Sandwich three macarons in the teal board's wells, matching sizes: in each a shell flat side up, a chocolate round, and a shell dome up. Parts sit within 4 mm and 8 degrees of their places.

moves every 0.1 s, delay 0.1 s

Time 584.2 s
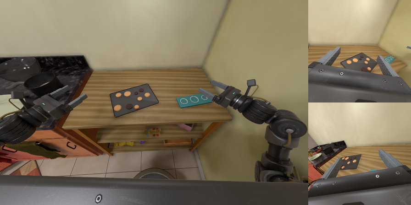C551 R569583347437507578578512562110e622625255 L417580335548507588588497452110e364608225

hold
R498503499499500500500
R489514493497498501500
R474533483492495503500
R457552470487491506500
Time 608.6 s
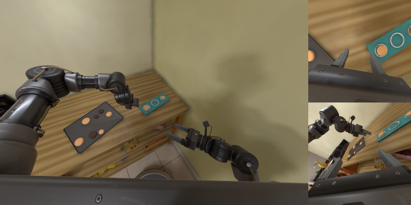C551 R526622307415517551550557565110e598639220 L462644361503591541600500493062e403560325

L443500485500492500500
L443499485500492500500
L443500485500492501500
L442500484500492501500
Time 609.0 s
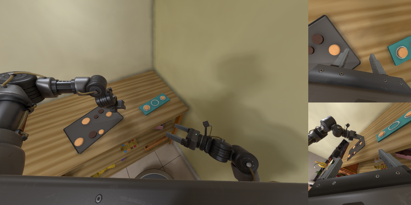C551 R526622307415517551550557565110e598639220 L442644356499591541600500502062e388560317

L442500484500492500500
L442499484501491500500e458495461
L443499485501492500500e462494459
L443499485501492500500e466493457
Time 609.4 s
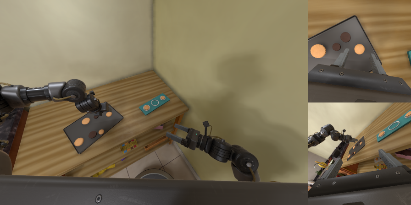C551 R526622307415517551550557565110e599639220 L419643350494591542599500514062e371559303

L443500485500492500500e468496455
L444503485500492500500
L447507485500492500500
L457512488501494500500
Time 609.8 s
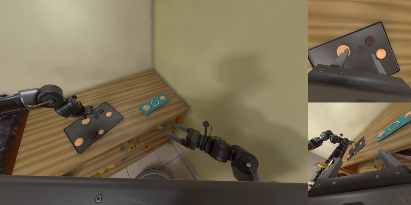C551 R526622307415517551550557565110e598639220 L396644344490591541597500525062e357558286

L469517491501496500500
L483518496500498501500
L493516498
L500510500
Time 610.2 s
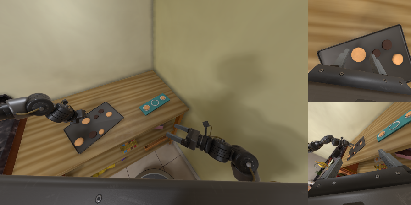C551 R526622307415517551550557565110e599639220 L385651342487590541596500530062e352559275

L501504500
hold
hold
hold
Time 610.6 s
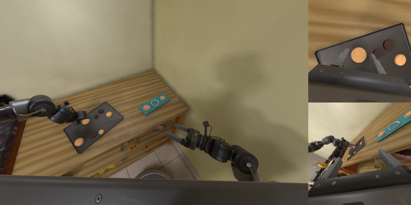C551 R526622307415517551550557565110e598639220 L385652341487590541596500530062e352560276

L500505500
L500510500
L500512500
L500509500
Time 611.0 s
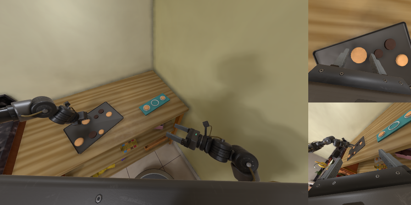C551 R526622307415517551550557565110e598639220 L385655341487590541596500530062e353561276

L500505500
hold
hold
L501500500500500500491
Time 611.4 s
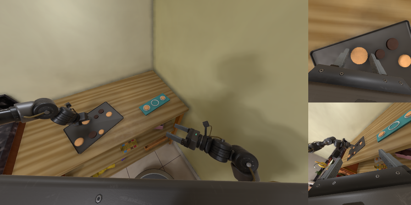C551 R526622307415517551550557565110e598639220 L385657341487590541596500530062e353562277

hold
hold
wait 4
L500499500500500500497
hold
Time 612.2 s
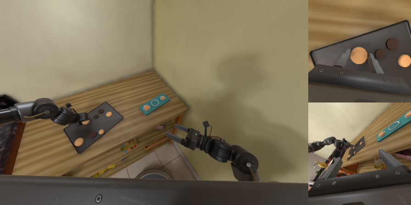C551 R526622307415517551550557565110e598639220 L385657341487590541596500530053e353562277

hold
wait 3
L500492500
L502483501
L513474504500501500500
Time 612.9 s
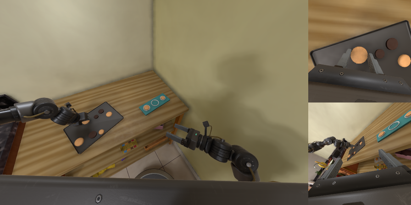C551 R526622307415517551550557565110e598639220 L385656341487590541596500530050e353562276

L526471508500503500500e507489518
L541476514500506500500e514491531
L550485518500507500500e522495541
L555493519500507500500
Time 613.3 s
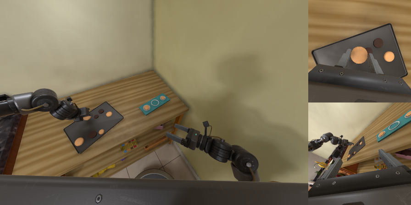C551 R526622307415517551550557565110e598639220 L394646344489590541597500526050e355558282

L555497519500507500500
L557498519500508500500
L556499518500508500500
L557500518500508500500
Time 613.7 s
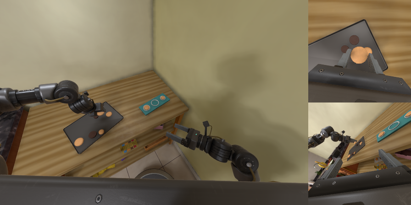C551 R526622307415517551550557565110e598639220 L416643351493590542599500516050e368559300

L556500518500508500500
L556499519500507500500e545500535
L556498519500507500500e545499532
L556498518500508500500e545499528
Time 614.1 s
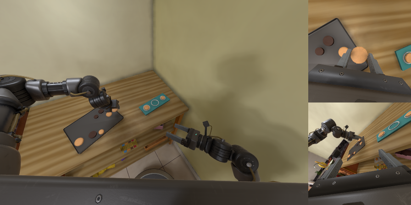C551 R526622307415517551550557565110e598639220 L439643358498590543600500505050e384560315

L556499518500508500500
L556499518500508500500
L556499518500508499500
L556499518500508499500
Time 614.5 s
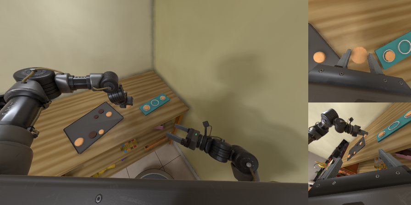C551 R526622307415517551550557565110e598639220 L461643366502590543600500495050e403561325

L556499518500508500500
L556499518500507500500
L556499518501507500500
L554502518501507500500
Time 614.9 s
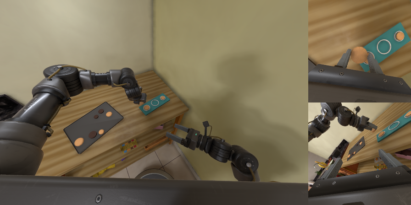C551 R526622307415517551550557565110e598639220 L483643373507591542599500484050e422562330

L551506517501507500500
L540512513500506500500
L529517509500504499500
L515518505500502499500
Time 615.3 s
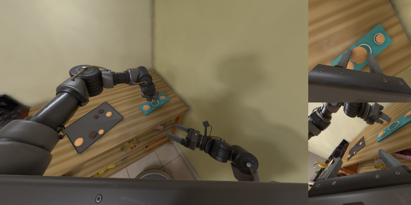C551 R526622307415517551550557565110e598639220 L503645379510591541597500475050e441564331

L505516502
L499510500
hold
hold
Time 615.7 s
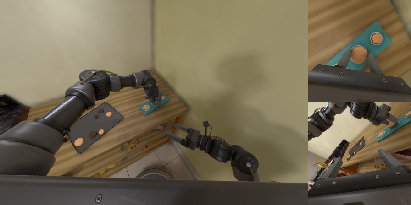C551 R526622307415517551550557565110e598639220 L507652380512591541596500473050e445568330

hold
L500504500
L500508500
L500509500
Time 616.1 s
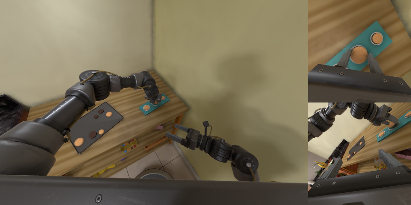C551 R526622307415517551550557565110e598639220 L507653380512591541596500473050e445569330

L500506500501500500513
hold
hold
hold
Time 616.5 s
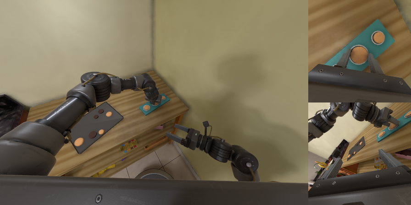C551 R526622307415517551550557565110e598639220 L507655380512590542596500473059e445570330

hold
hold
L498490500e498490502
L494480499
L480473495500498500500
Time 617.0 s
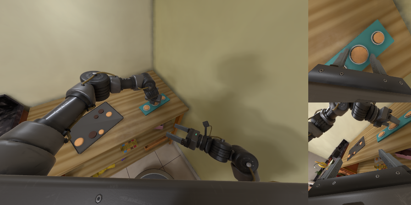C551 R526622307415517551550557565110e598639220 L507653380512590542596500473063e445569330

L463476489500496500478
L449483485501495500500
L443492484501494500500
L441498483501493500500
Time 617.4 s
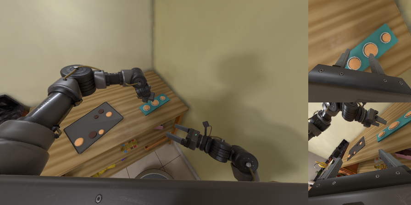C551 R526622307415517551550557565110e598639220 L492644376510590543598500478049e432563331

L441499483501493500500
L442500483501493500500
L442500483501493500500e450495484
L442500483501493500500
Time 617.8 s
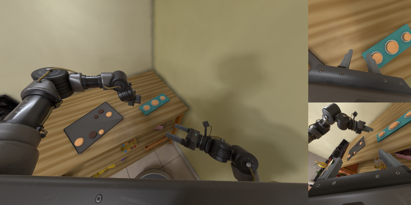C551 R526622307415517551550557565110e598639220 L468644370506589545599500488041e410562327

L442499484501493500500
L441500483501493501500
L442500483501493501500
L442500483501493500500
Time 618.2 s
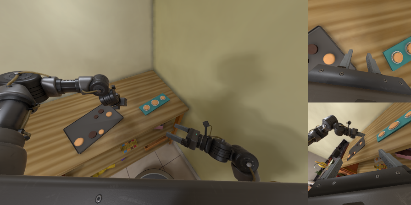C551 R526622307415517551550557565110e598639220 L445643363501588547600500497041e391561319

L442499483501493500500
L441500483501493500500
L442500483501493500500e458496458
L443502484501493500500e463496457
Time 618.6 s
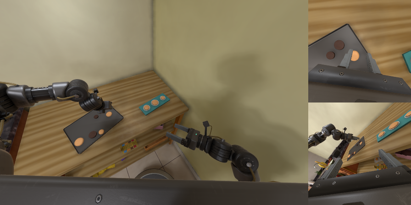C551 R526622307415517551550557565110e598639220 L422643357497587549600500507041e372560305

L446505484502494500500e467497456
L455512487501495500500
L467518490501496500500
L483519495
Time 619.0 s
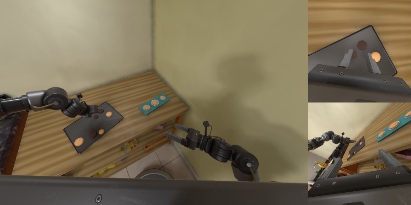C551 R526622307415517551550557565110e599639220 L403646351493587550599500515041e359559288

L493517498
L500509500
L501504500
hold
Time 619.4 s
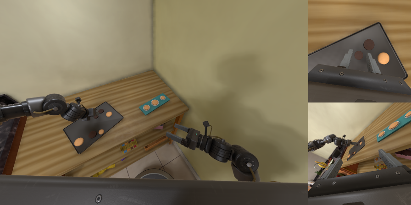C551 R526622307415517551550557565110e598639220 L399652350492586550599500516041e357562285

hold
hold
L500506500
L501512500500500500497
L500515500
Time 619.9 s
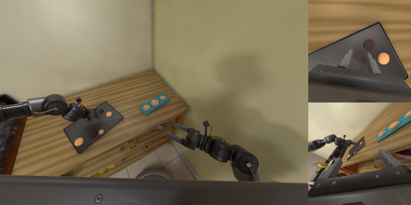C551 R526622307415517551550557565110e598639220 L399654350492586550599500516041e357564285

L500511500
L500506500500500500497
hold
L500500500500500500497
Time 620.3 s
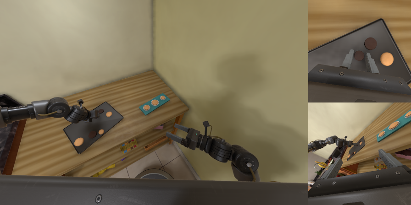C551 R526622307415517551550557565110e599639220 L400657350492586550599500516035e358565285

hold
L500500500500500500497
hold
hold
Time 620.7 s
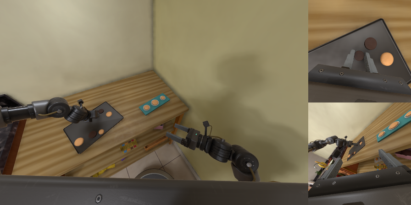C551 R526622307415517551550557565110e598639220 L400657351492586550599500516029e358565285

hold
L500500500500500500497
L500500500500500500496
hold
hold
